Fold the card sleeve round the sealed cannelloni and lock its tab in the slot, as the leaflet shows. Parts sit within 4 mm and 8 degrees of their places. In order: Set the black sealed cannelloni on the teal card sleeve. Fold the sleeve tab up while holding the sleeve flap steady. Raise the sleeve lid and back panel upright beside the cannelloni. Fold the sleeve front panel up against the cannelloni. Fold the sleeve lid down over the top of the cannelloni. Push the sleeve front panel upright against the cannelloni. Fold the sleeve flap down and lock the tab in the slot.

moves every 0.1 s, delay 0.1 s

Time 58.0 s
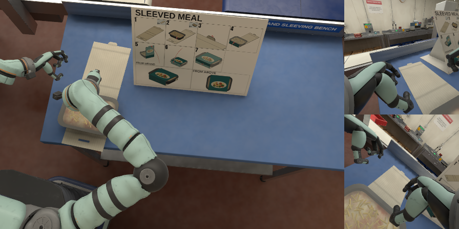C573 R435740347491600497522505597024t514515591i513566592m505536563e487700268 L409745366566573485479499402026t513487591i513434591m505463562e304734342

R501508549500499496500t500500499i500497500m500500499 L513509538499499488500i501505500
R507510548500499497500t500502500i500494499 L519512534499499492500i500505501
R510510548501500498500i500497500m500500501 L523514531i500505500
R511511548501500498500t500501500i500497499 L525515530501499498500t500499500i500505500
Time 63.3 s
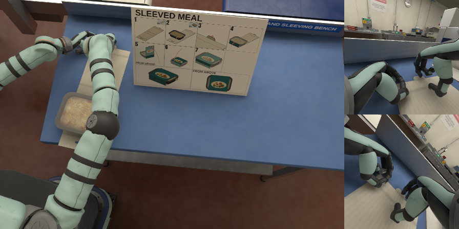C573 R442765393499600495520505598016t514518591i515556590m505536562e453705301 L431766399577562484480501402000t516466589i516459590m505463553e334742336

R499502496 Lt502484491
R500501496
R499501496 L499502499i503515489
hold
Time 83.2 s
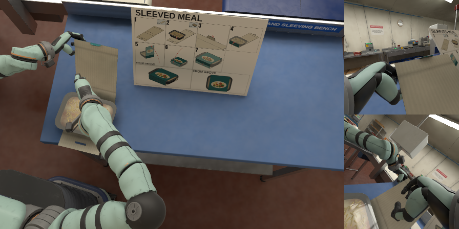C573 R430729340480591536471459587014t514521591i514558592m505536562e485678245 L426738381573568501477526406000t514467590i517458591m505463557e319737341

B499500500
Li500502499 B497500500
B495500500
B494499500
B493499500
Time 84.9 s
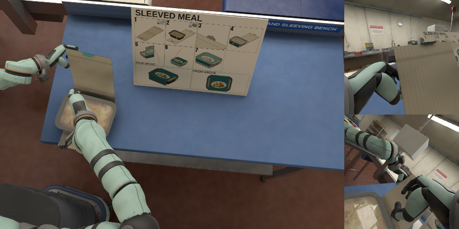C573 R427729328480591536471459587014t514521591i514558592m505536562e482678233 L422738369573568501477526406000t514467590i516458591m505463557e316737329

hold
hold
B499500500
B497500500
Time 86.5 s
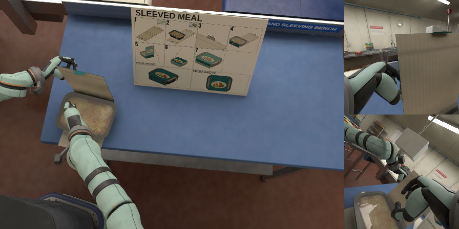C573 R424729317480591536471459587014t514521591i514558592m505536562e480678222 L420738358573568501477526406000t514467590i516458591m505463557e314737318

B493500500
B494500500
B496500500
hold
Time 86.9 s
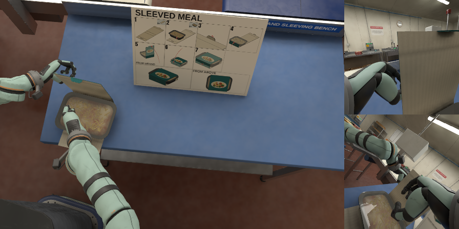C573 R424729314480591536471459587014t514521591i514558592m505536562e479678219 L419738355573568501477526406000t514467590i516458591m505463557e313737315

B499500500
B498500500
B496499500
hold
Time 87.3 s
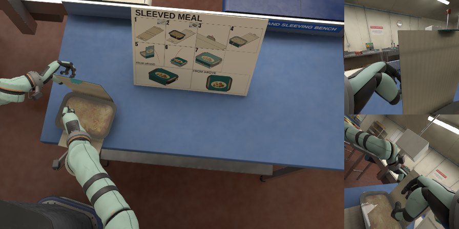C573 R423730313480591536471459587014t514521591i514558592m505536562e479678218 L419738355573568501477525406000t514467590i516458591m505463557e313737314

hold
hold
hold
hold
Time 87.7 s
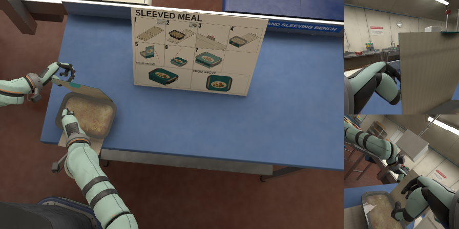C573 R423729312480591537471459587014t514521591i514558592m505536562e479678218 L419738353573568501477526406000t514467590i516458591m505463557e313737313

hold
hold
hold
R498499499499501502500
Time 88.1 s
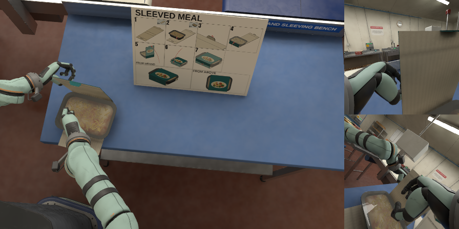C573 R423729312480591536471459587014t514521591i514558592m505536562e479678217 L419738354573568501477526406000t514467590i516458591m505463557e313737313

R497500498497503507500
R495500497495505512500
R494500495492507517500e501502501
R493500494489509522500e500501501
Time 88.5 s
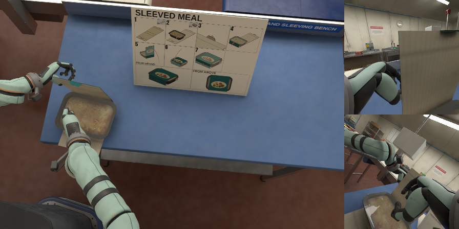C573 R422730312473590533479460589014t514521591i514558592m505536562e479679217 L419738354573568501477526406000t514467590i516458591m505463557e313737313

R492500494487512526500e502504501
R492499494485514531500e503506501
R492498494482516535500e504507500
R492497494479518539500e504508500
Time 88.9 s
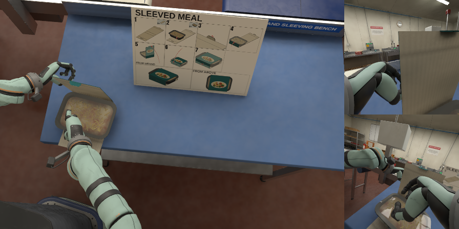C573 R418730309443579524508476597014t514521591i514558592m505536562e480681216 L419738354573568501477526406000t514467590i516458591m505463557e313737313

R494496495477519542500e504508499
R496495496475521545500e504508498 Li500501499
R499495497472523548500e504509498
R502495498470523550500e505510497
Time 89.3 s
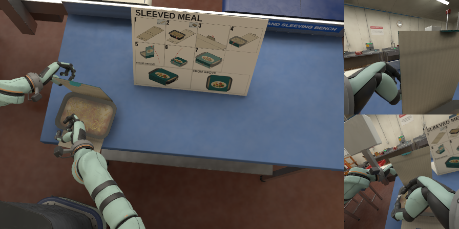C573 R415727307412539526537525590014t514521591i514558592m505536562e482684215 L419738354573568501477526406000t514467590i516458591m505463557e313737313

R505496499468524551500e504509497
R508499499466525553500e504509496
R510501499465525554500e504509496
R512504499465524554500e504508495
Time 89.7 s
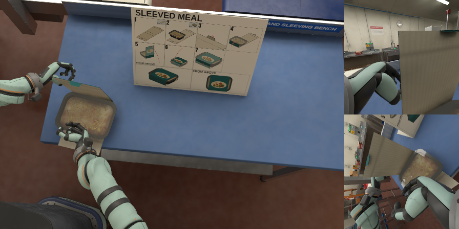C573 R418725308417486554518585550014t514521591i514558592m505536562e485689212 L419738354573568501477526406000t514467590i516457591m505463557e313737313

R513506498464524555500e503508495
R513509497464523555500e503509494
R511510495465522554500e503508494
R510511493466521553500e501506494
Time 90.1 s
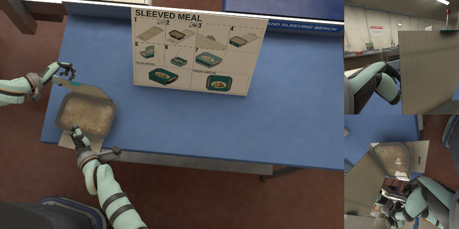C573 R426727309465473590449586506014t514521591i514558592m505536562e486693208 L419738354573568501477526406000t514467590i516457591m505463557e313737313

R508512492467519551500e501505495 Li500502499
R506511492469518550500e502505494
R504509492471517548500e501506496
R503508492474516545500e501504496
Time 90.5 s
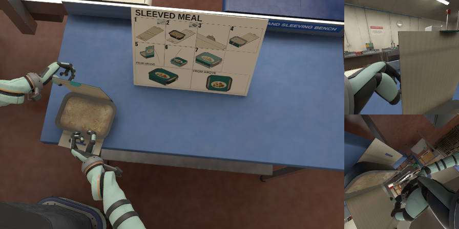C573 R432734306503510599403524501014t514521591i514558592m505536562e487695204 L419738354573568501477526406000t514467590i516457591m505463557e313737313

R502506491476515542500
R501504492479513539500
R500503493482511535500
R500502494484510530500
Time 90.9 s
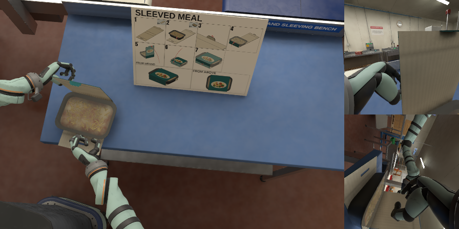C573 R434739302505549587410464525014t514521591i514558592m505536562e487697200 L419738354573568501477526406000t514467590i516457591m505463557e313737313

R500500495487508526500
R500499496490507521500
R499499497492505516500
R499499497495504511500
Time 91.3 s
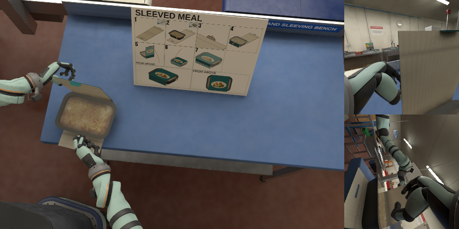C573 R434741300492565576435439546014t514521591i514558592m505536562e488698198 L419738354573568501477526406000t514467590i516457591m505463557e313737313

R499498498497502506500
R499498499
hold
hold
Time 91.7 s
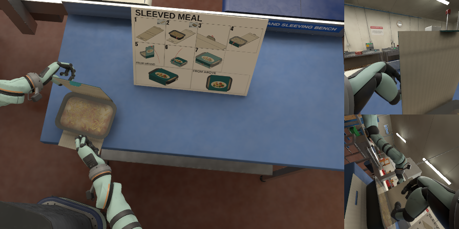C573 R434741299487568572444435551014t514521591i514558592m505536562e487698197 L419738354573568501477526406000t514467590i516457591m505463557e313737313

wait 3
R498498500
hold
R498498499
hold
hold
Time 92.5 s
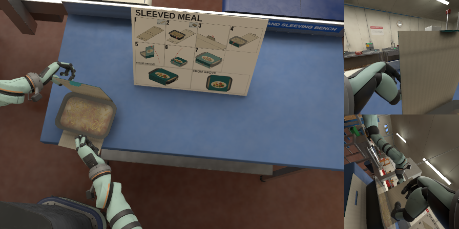C573 R434741299487568572444435551014t514521591i514558592m505536562e487698198 L419738354573568501477526406000t514467590i516457591m505463557e313737313

Ri500501500
Rt513507502i499509504m500500507
Rt532522499i500527508m499511529
Rt540538489i502547500m498549543
Rt530549477i508551487m498586521
